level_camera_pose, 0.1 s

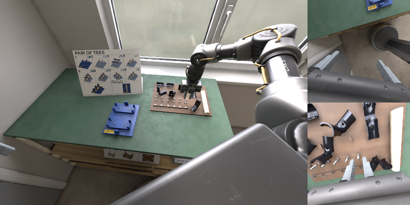R 216 579 520, 0 100 0, 99 0 -11, 22. L -420 313 135, 0 100 0, 82 0 -57, 110. Base. Camera 647, 0 77 63, 100 0 0
R554645380500600500599500489022 L395578284500600500582500443110 B500500500

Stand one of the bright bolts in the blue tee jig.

R554648380500600500599501489022
